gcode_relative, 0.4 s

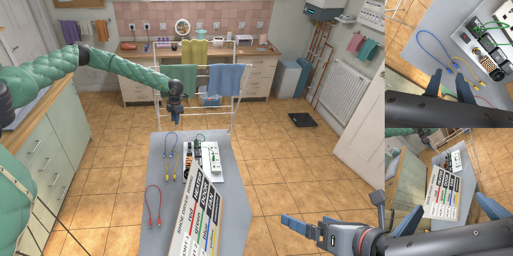R 890 -224 1358, -18 75 -64, 95 -4 -31, 110. L 686 594 1058, -5 -3 -100, 36 -93 1, 30. Base. Camera 582 -429 1837, 15 76 -63, 98 -19 1

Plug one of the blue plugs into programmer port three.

T1 G91 G1 X-1.0 Y0.2 Z0.7
T2 G91 G1 X-11.2 Y-0.9 Z-37.3 A-5.5 B13.0 C19.7 S24.4
